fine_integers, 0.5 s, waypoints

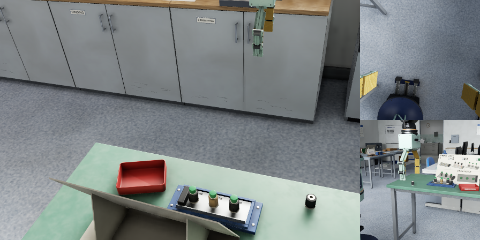R 674 -119 211, 0 0 -100, 0 -100 0, 176. Camera 435 1161 921, 34 -70 -63, -93 -35 -11
67403,-11903,21104,31414,2,4,17600

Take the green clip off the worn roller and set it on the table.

67516,-4748,20488,31416,0,1,10475
